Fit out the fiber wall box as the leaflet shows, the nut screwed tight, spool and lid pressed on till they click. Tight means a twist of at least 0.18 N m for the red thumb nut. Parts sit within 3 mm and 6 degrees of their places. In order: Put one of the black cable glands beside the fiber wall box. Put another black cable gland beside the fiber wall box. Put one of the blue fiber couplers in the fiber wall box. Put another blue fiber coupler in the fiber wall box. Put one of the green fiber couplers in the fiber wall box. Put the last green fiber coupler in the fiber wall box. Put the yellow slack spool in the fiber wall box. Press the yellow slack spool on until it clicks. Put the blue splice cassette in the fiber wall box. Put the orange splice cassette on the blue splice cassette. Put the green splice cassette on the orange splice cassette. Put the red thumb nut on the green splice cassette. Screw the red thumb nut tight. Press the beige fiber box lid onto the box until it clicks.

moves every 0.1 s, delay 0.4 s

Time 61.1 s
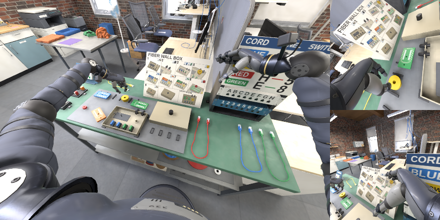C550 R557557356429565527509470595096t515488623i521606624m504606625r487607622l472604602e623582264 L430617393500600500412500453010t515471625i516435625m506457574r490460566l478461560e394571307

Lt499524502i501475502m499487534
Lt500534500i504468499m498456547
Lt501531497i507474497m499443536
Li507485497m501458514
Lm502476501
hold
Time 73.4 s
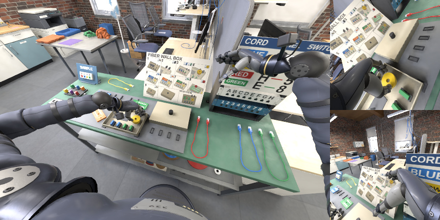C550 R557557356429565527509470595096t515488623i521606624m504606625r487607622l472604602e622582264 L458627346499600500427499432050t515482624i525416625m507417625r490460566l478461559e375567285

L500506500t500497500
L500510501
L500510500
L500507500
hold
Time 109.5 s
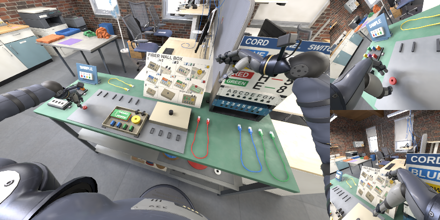C550 R557557356429565527509470595096t515488623i521606624m504606625r487607622l472604602e623582264 L366626373500600500547500412038t515479624i523425625m506427625r490460565l478460559e369555274

L502515501m500499500
L502518501
L501516500
L501511500
L501506500
L500503500
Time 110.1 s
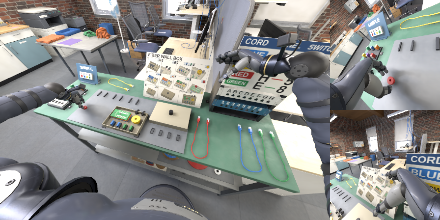C550 R557557356429565527509470595096t515488623i521606624m504606625r487607622l472604602e623582264 L367630373500600500547500412037t515479624i523427625m506427625r490460566l478461560e370556276

hold
hold
hold
Lt500495500i500504500m500505500
hold
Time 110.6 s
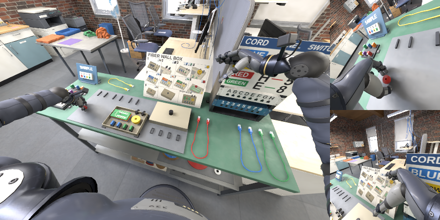C550 R557557356429565527509470595096t515488623i521606624m504606625r487607622l472604602e623582264 L367635373500600500547500412037t515479624i523427625m506427625r490460566l478461560e370557277

Li500505500m500505500
Lt500496500i500505500m500505500
Li500505500m500505500
Lt500496500i500505500m500505500
Lt500496500i500505500m500505500
Lt500501500i500505500m500501500
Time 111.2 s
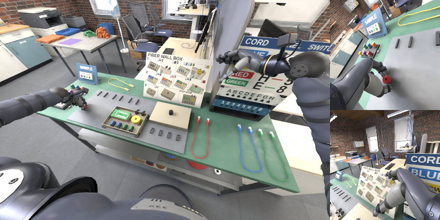C550 R557557356429565527509470595096t515488623i521606624m504606625r487607622l472604602e623582264 L367635373500600500547500412027t515475624i523432625m506432625r490460566l478461560e370557277

Lt500496499i500501499m500502499
Lt501490498i499502499m500504498r500500498l501500498
Lt501486496i499503498m500505497r500500497
Lt501490497m500504498r500500497l501500497
L504499499500498500500t500490497i499506498m500506498r500500497
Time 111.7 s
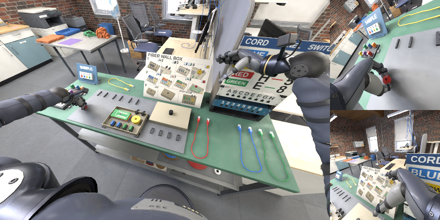C550 R557557356429565527509470595096t515488623i521606624m504606625r487607622l472604602e623582264 L367635373500600500547500412021t515473625i524438626m506437626r490460566l478461560e370557277

L512497497500494500500r500500497l501500498
L524494493500489500500r500500497l500500498
L535491490500483500500t501489498r500500497l500500498
L544488488500478500500t501488497r500499497l500500498
L550487487500476500500t501486497i499506499m500507498r500499497l500499498
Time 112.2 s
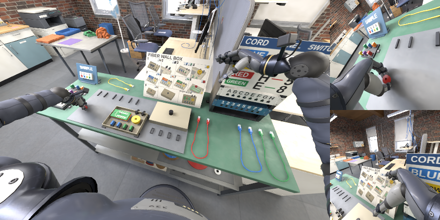C550 R557557356429565527509470595096t515488623i521606624m504606625r487607622l472604602e623582264 L368635373500600500549500413019t515471624i523437625m506437625r490460562l479460556e370557277

L553487486499475500500t501486496i499507498m499507497l500499498
L554486485499474500500m499508497r500499498
L554486485499474500500l500499499e520506535
L554487485499474500500i499507498r500498499l500499499
L553487486499474500500
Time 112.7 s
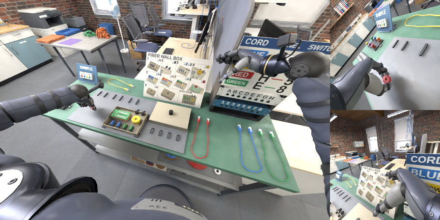C550 R557557356429565527509470595096t515488623i521606624m504606625r487607622l472604602e623582264 L389629367500600501577500436018t515470624i523437625m507437626r490459558l478460553e371558280

L553487486499475500500
L548489487498477500500e531504534
L541494488498480499500e528491530
L529499492499486499500e522484523
L516503495499492500500e513489513
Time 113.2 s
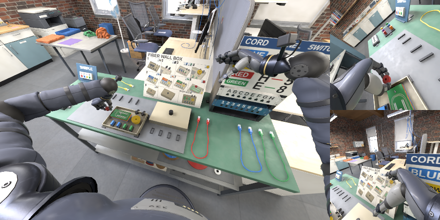C550 R557557356429565527509470595096t515488623i521606624m504606625r487607622l472604602e622582264 L420621358500600501599500483018t515471624i523438625m506438625r490457556l478458551e386564301

L506504498e506493506
L501503499e502496502
Le501497501
hold
hold
